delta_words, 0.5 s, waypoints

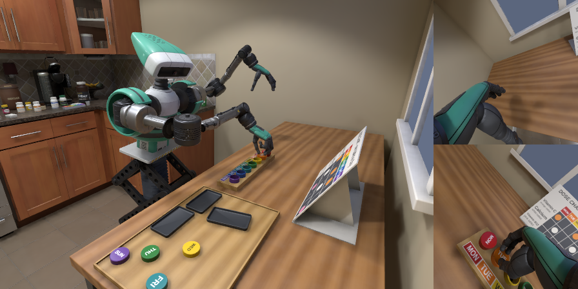R 212 408 1023, 1 100 1, 97 -1 -24, 14, tips 15 33 123, 24 61 125, 6 62 124, -10 40 66, -22 39 60. L 257 154 1334, 1 100 0, -100 1 1, 96, tips 15 12 123, 21 -106 124, 4 -106 125, -13 -107 122, -28 -104 102. Base. Camera 464, 0 34 94, 100 0 0

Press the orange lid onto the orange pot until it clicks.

R left 1 down 17 near 1 tipleft 1 open 9t500494502i500504502m501503502r500500500l500500500 L right 1 down 1 tipaway 0 B500500500
